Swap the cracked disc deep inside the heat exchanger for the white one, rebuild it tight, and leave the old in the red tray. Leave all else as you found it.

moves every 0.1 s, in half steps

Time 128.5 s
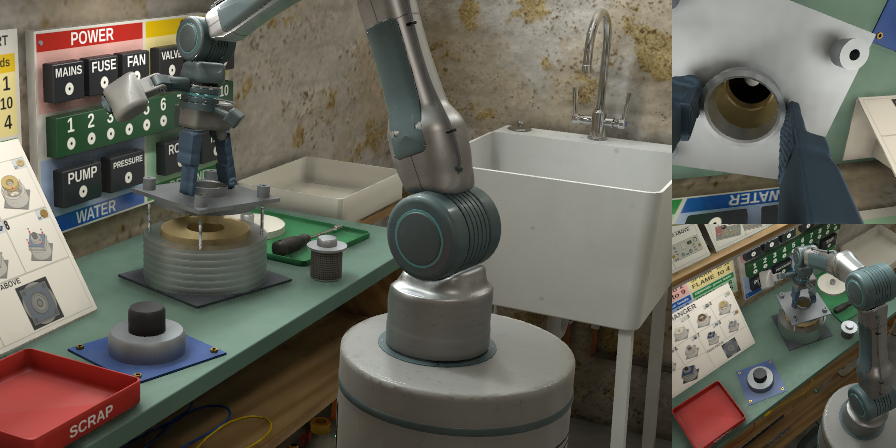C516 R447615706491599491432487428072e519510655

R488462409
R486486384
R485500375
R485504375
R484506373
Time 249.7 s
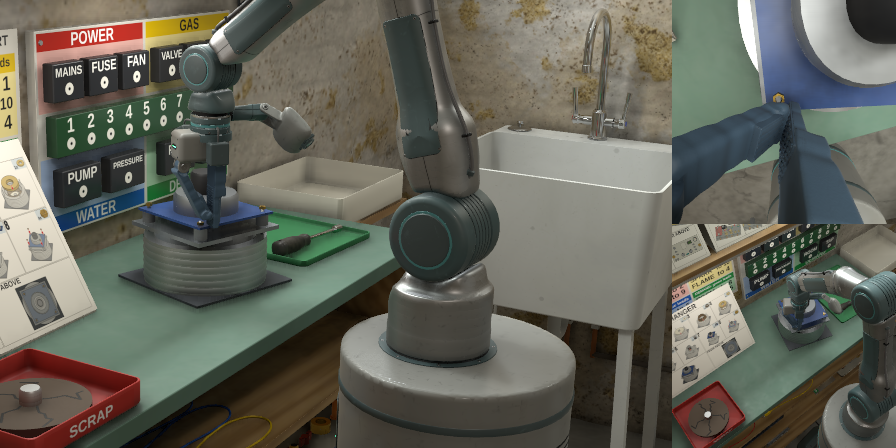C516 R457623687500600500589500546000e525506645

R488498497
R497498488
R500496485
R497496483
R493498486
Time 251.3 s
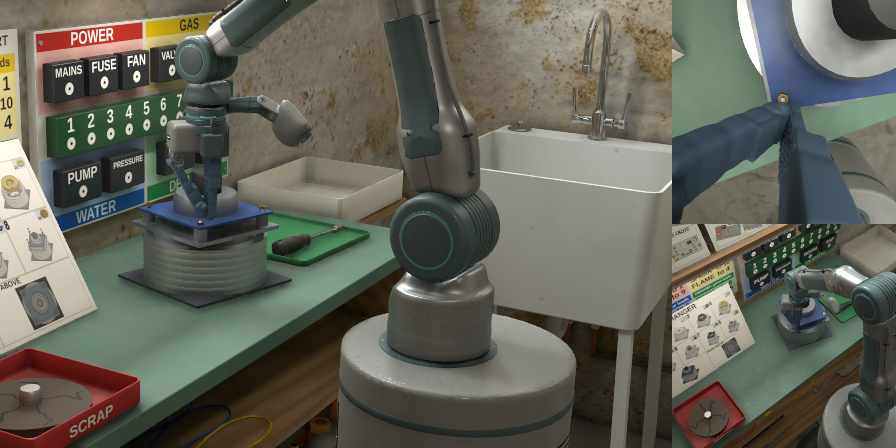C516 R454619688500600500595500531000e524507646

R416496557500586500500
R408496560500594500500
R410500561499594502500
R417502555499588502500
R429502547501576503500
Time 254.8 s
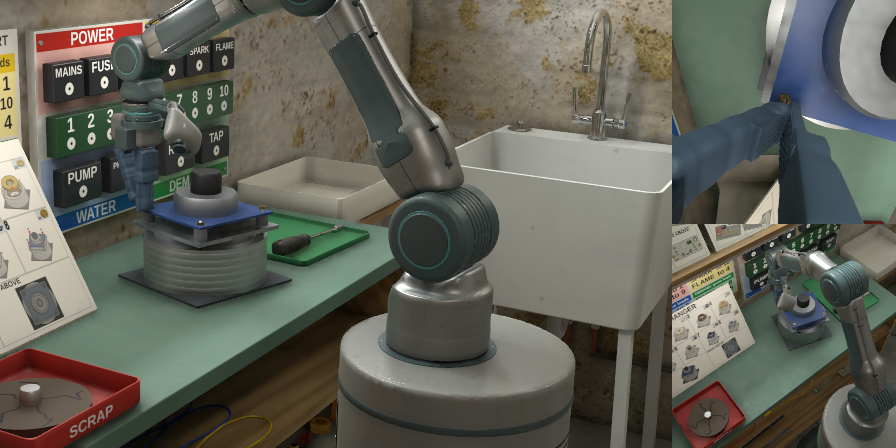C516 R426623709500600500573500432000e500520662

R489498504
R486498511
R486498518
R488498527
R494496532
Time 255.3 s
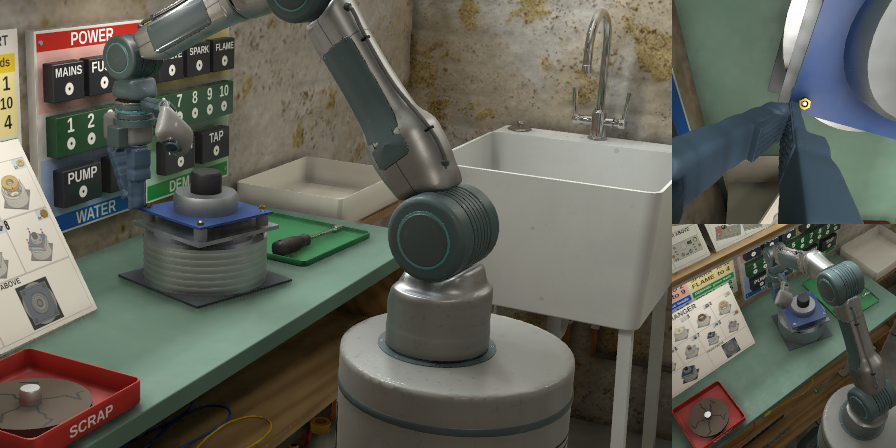C516 R422623713500600500573500432000e497523664

R511498540
R527498534
R538498519
R538496499
R532496488
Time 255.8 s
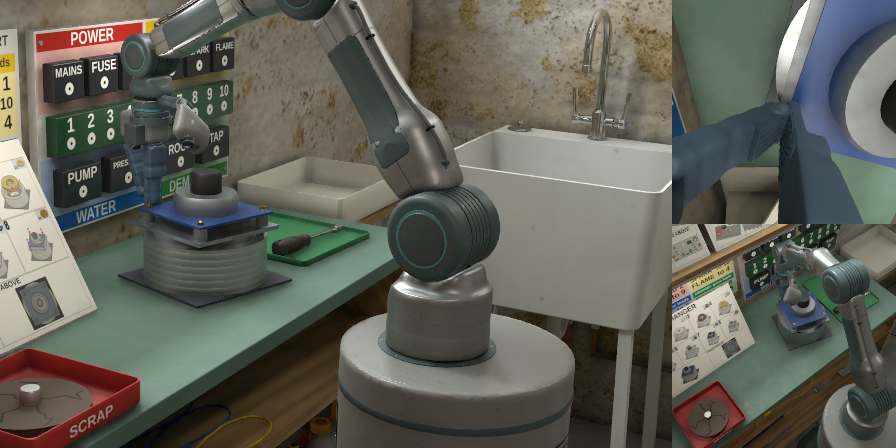C516 R428623718500600500573500432000e499522667

R524496485
R520498478
R511496481
R501498483
R492498483
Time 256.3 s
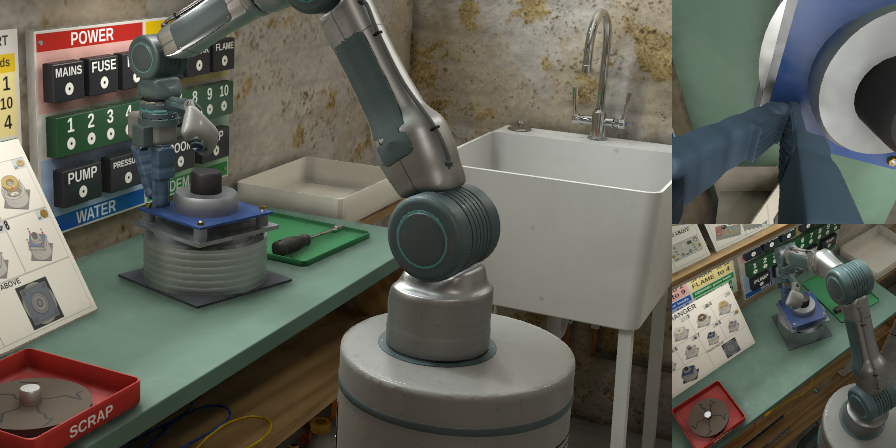C516 R432623715500600500573500432000e502519664

R477498472
R464498462
R469498467
R480496480
R486496496
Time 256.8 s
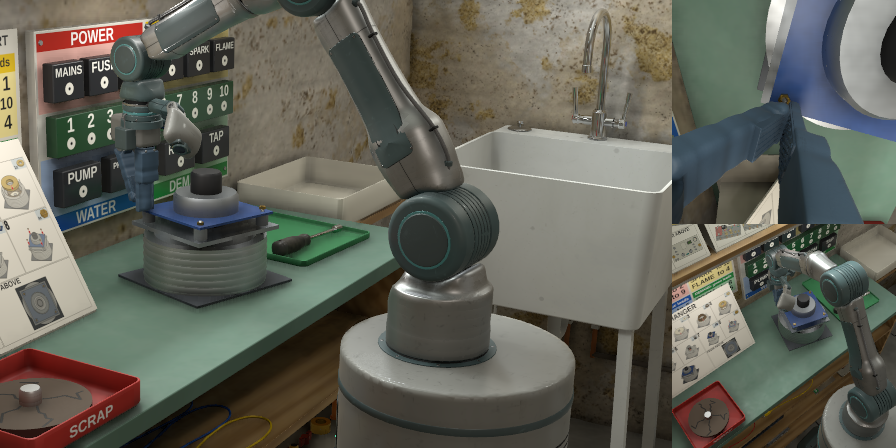C516 R426623709500600500573500432000e499520662

R488498503
R486498511
R487498518
R489496526
R494496532
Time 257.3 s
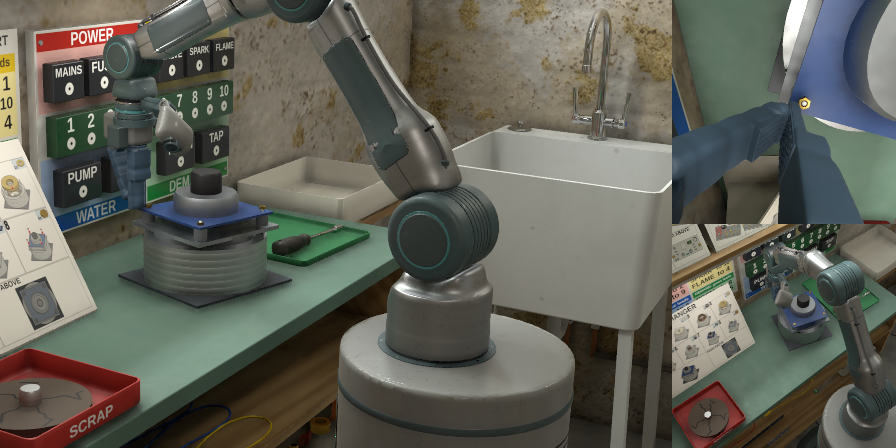C516 R422623713500600500573500432000e497523664

R511498540
R528498536
R538498519
R538496499
R530496487
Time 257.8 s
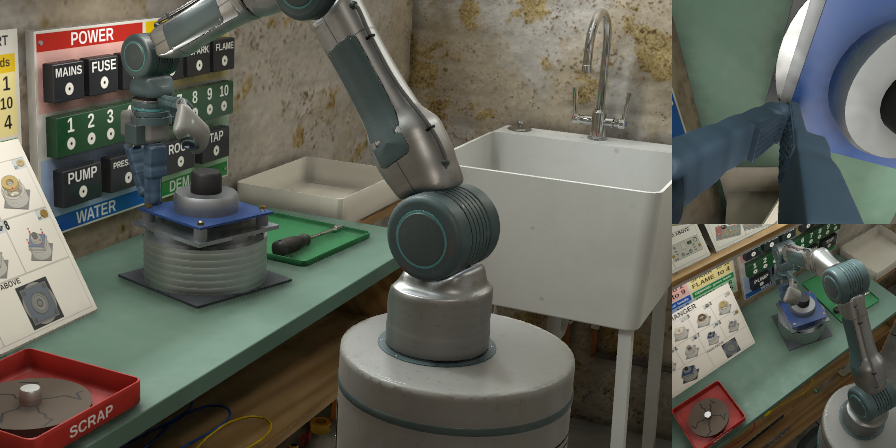C516 R429623718499600500573501432000e499522667

R523498484
R520498480
R511496481
R502496481
R493498482
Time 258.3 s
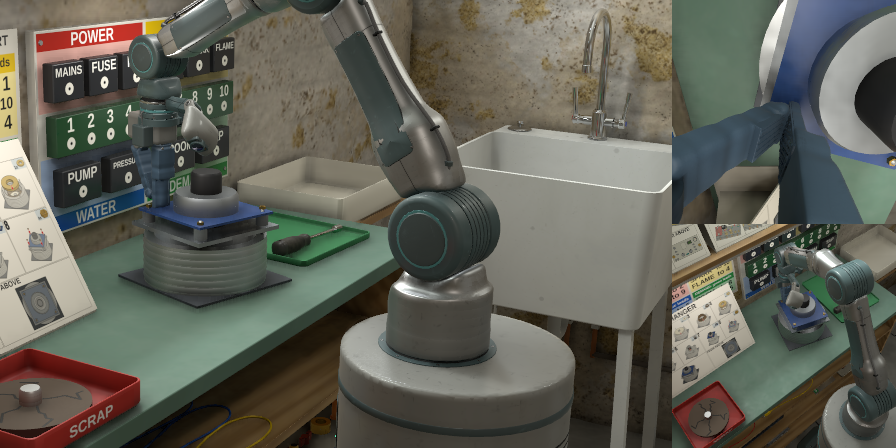C516 R432623715500600500573500432000e502519664

R477498472
R464498462
R469498467
R478498480
R486498496
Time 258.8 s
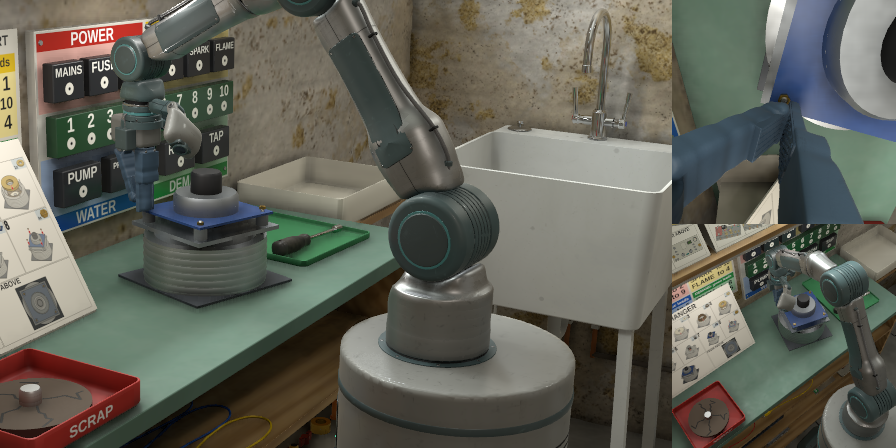C516 R426623709500600500573500432000e499520662

R490496502
R498496495
R511496485
R519496491
R519496506
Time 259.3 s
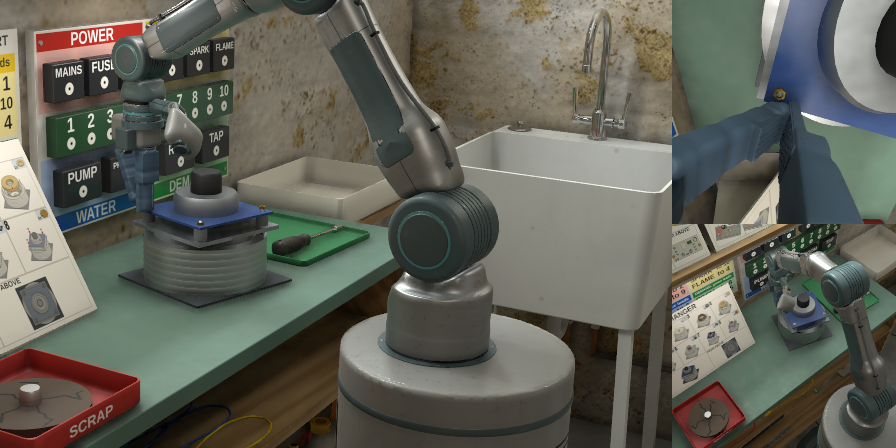C516 R427623708500600500573500432000e500519661

R507498514
R495500511
R489498500
R490498493
R488496497
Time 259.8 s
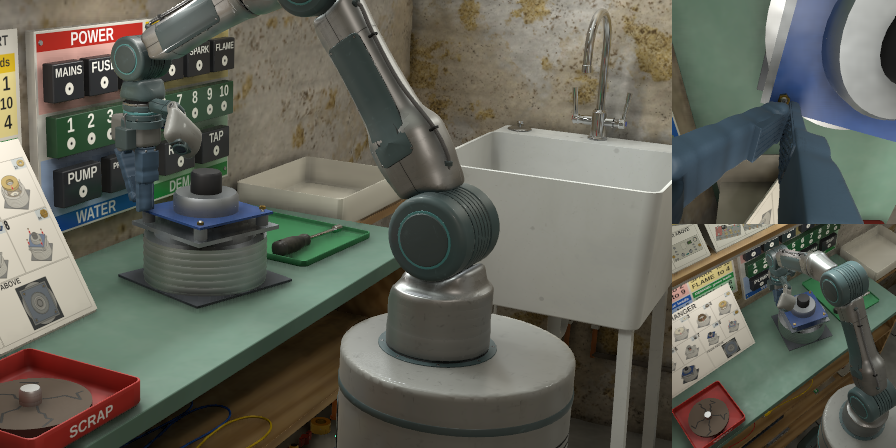C516 R426623709500600500573500432000e499520662

R488498501
R498496495
R509496484
R513496482
hold
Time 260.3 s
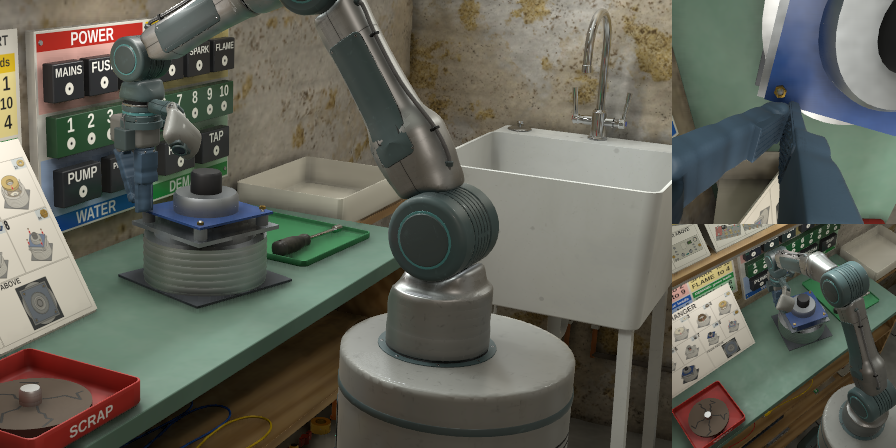C516 R426623707500600500573500432000e500519661

hold
hold
R501498498
R503498499
R508498506
R513498515
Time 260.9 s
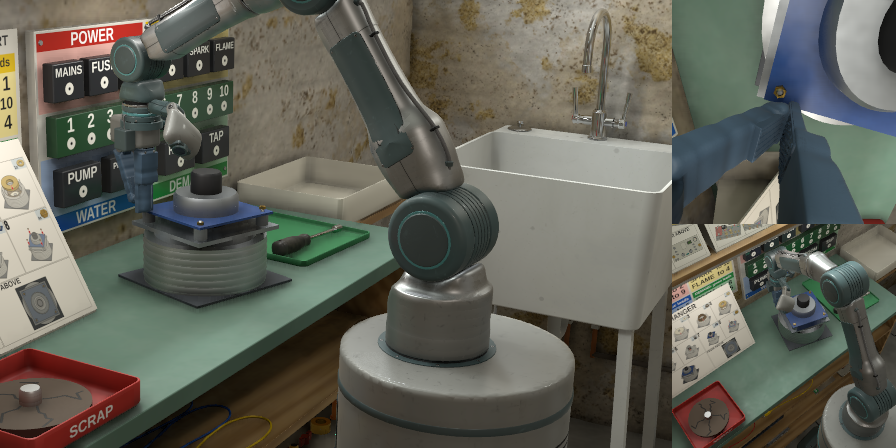C516 R426623707500600500573500432000e500519661

R508496517
R498498510
R489498500
R490498493
R487496499
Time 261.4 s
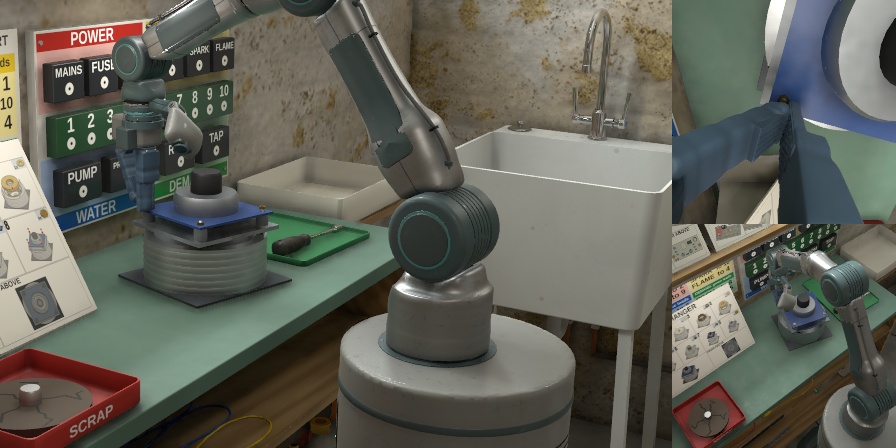C516 R426623709500600500573500432000e499520662

R488496501
R496496494
R509496484
R519496491
R519496506
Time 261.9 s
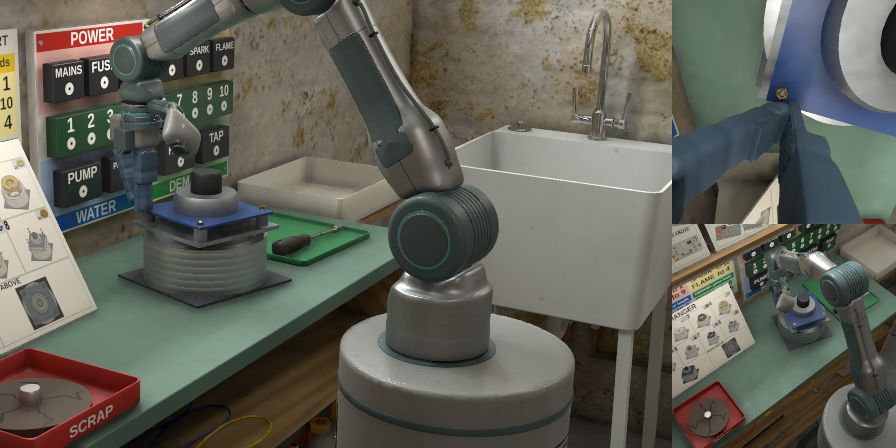C516 R426623707500600500573500432000e500519661

R509498515
R496500509
R489498500
R490498493
R487496499
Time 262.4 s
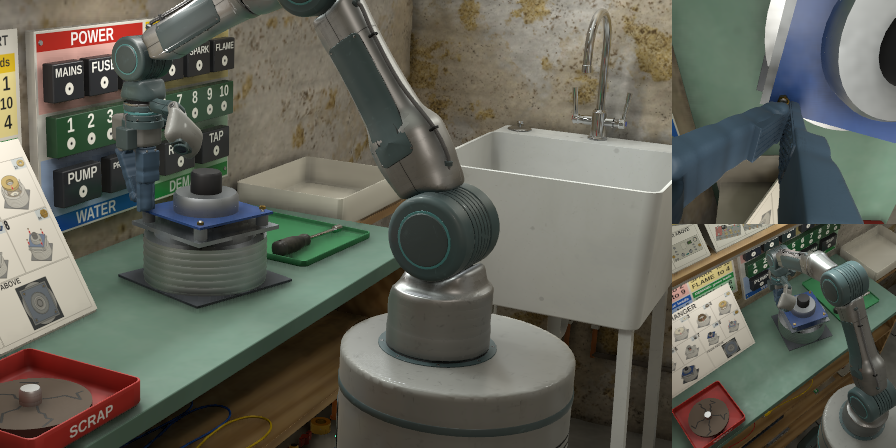C516 R426623709500600500573500432000e499520662

R488496501
R496496494
R511496485
R519496491
R519496506
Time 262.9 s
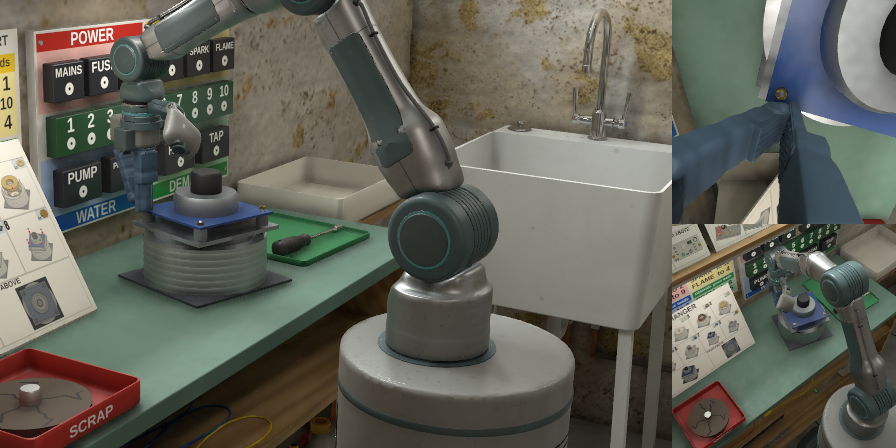C516 R427623707500600500573500432000e500519661

R507498514
R496500509
R489498500
R490498493
R487498499
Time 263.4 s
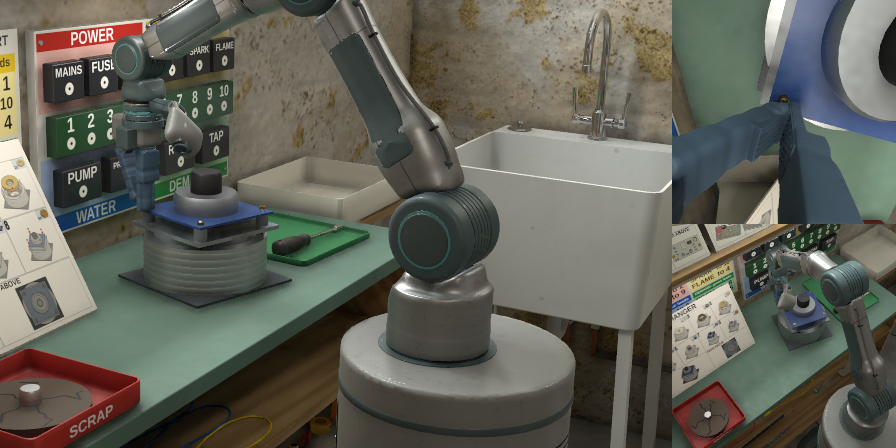C516 R427623709500600500573500432000e499520662

R488498501
R498496495
R509496484
R519496491
R519496506
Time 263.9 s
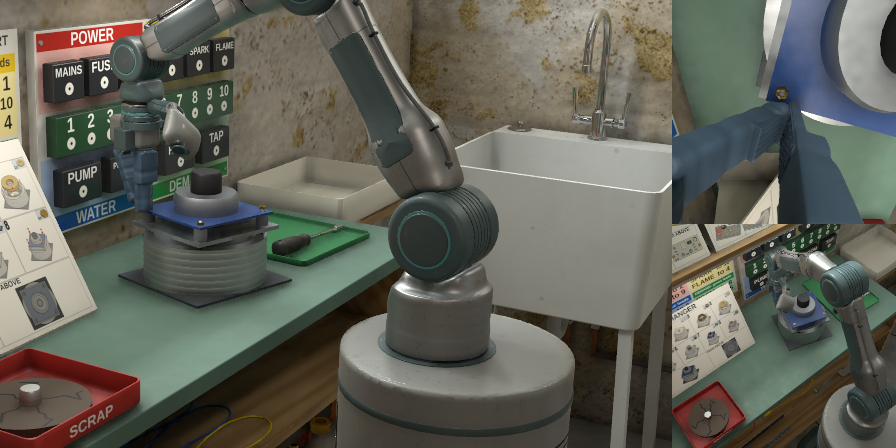C516 R426623707500600500573500432000e500519661

R509498515
R496498509
R489498500
R490498493
R487498499
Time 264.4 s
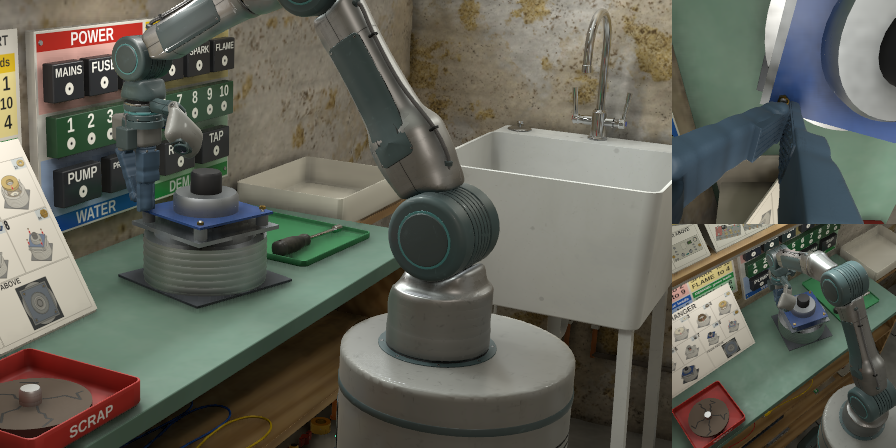C516 R427623709500600500573500432000e499520662

R488498501
R496496494
R509496484
R519496491
R519496506
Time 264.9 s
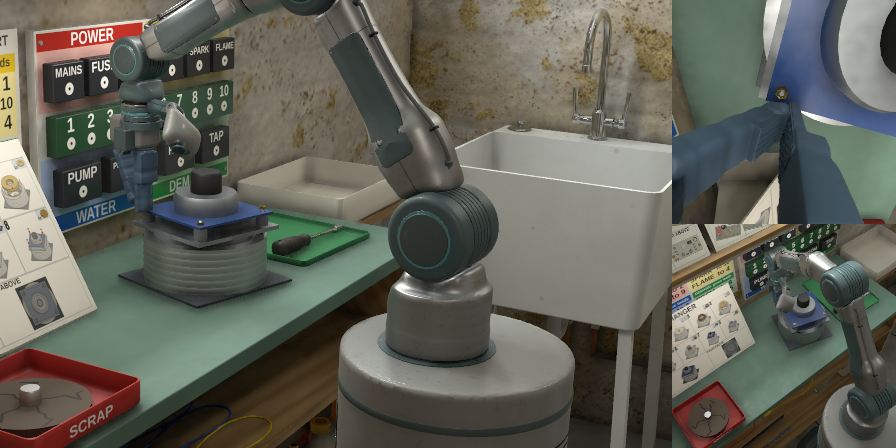C516 R426623707500600500573500432000e500519661

R507498514
R496500509
R489498500
R489496495
R487496499
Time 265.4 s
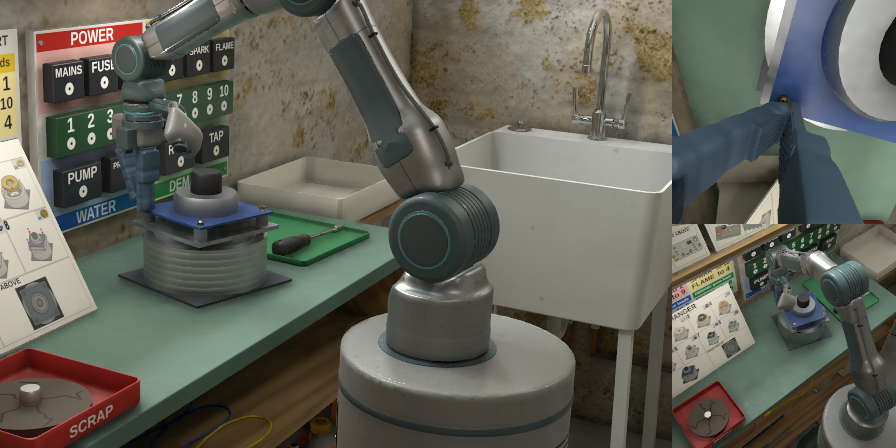C516 R426623709500600500573499432000e499520662

R488498501
R498498495
R511496485
R519496491
R517496505
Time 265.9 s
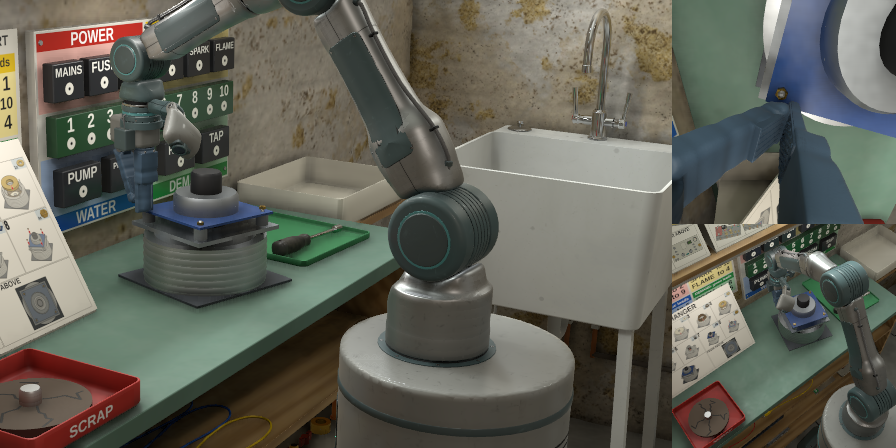C516 R427623707500600500573500432000e500519661

R507498514
R496498509
R491498500
R490498493
R486498498
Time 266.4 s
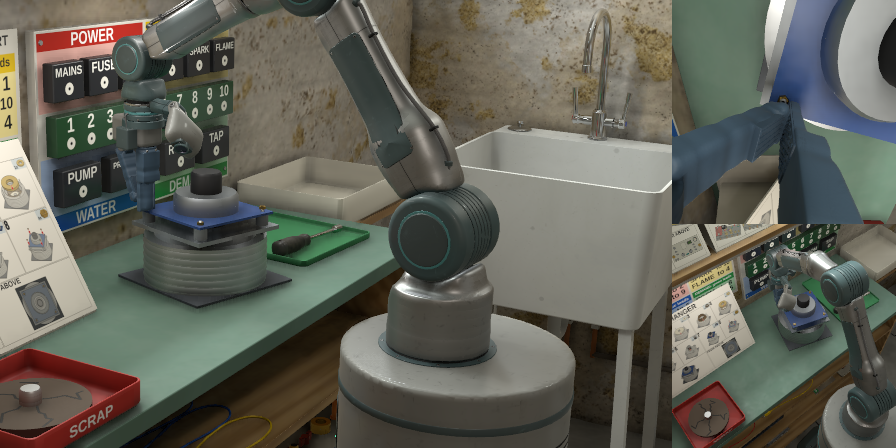C516 R426623709500600500573500432000e499520662

R487498501
R498496495
R511496485
R519496491
R517496505
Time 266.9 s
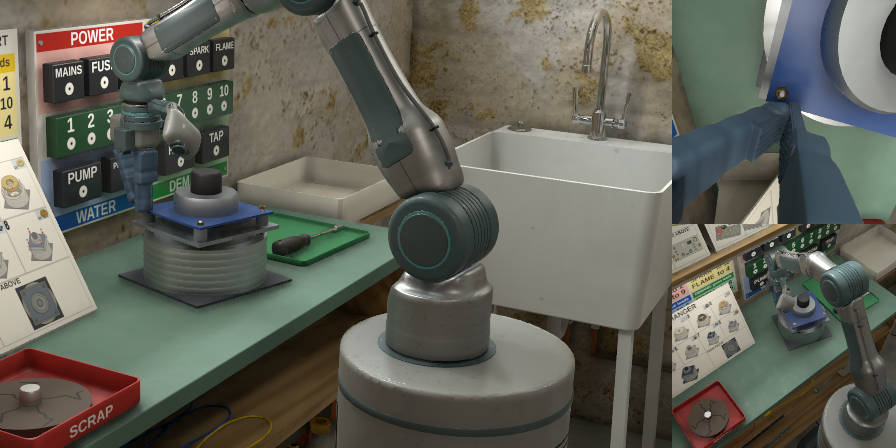C516 R426623707500600500573500432000e500519661

R507498514
R496498509
R491498500
R490498493
R487498499
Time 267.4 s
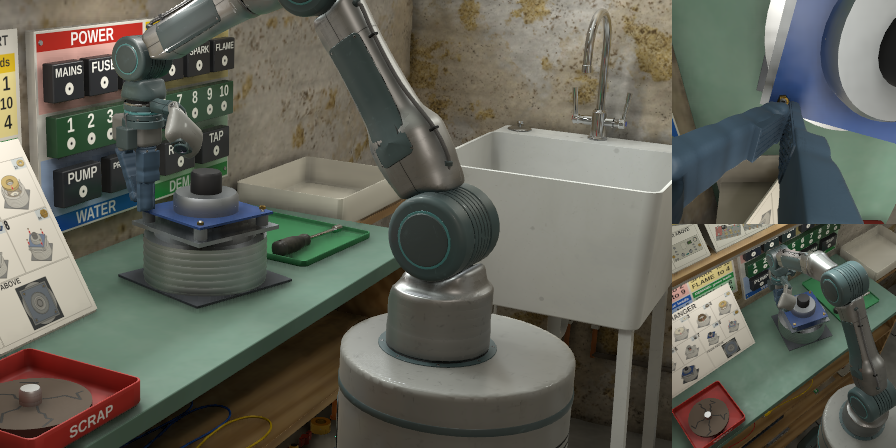C516 R426623709500600500573500432000e499520662

R488498501
R498496495
R509496484
R517496490
R517496505
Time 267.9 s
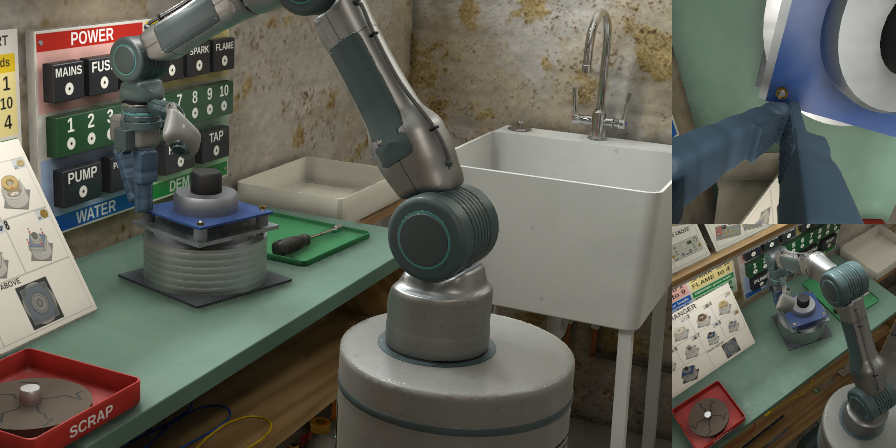C516 R426623707500600500573500432000e500519661

R509498515
R498498510
R491498500
R490498493
R486498498
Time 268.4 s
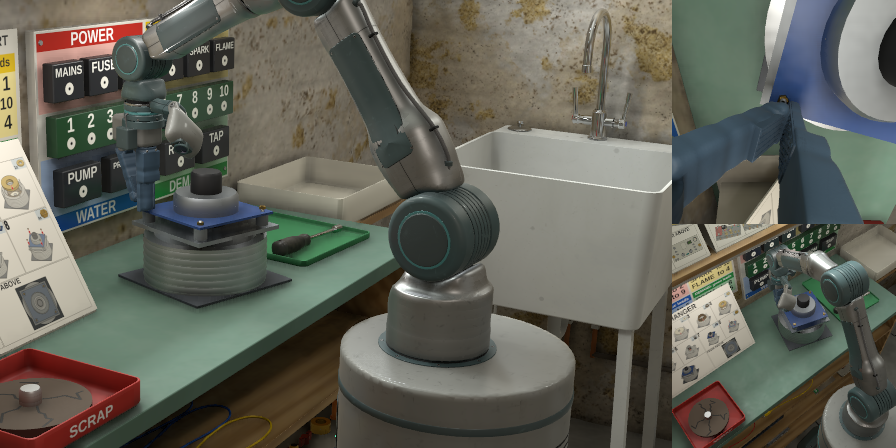C516 R426623709500600500573500432000e499520662

R488498501
R496496494
R509496484
R512496483
R507496490
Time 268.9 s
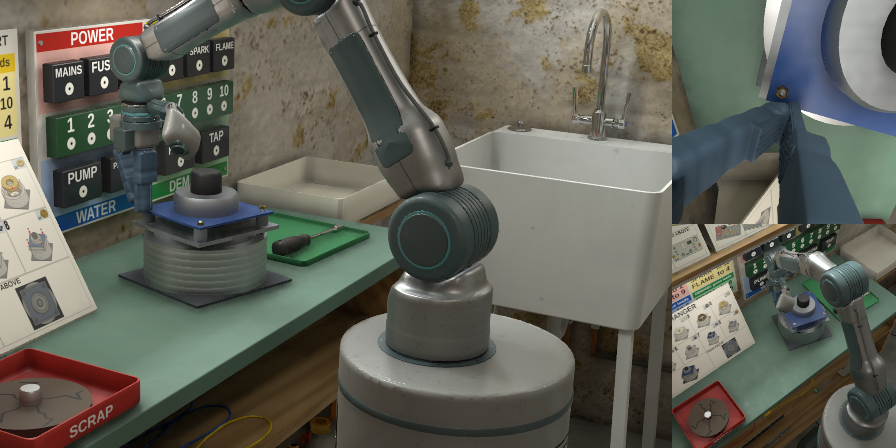C516 R426623707500600500573500432000e500519661

hold
hold
hold
R505498498500486500500
R511498500500468500500
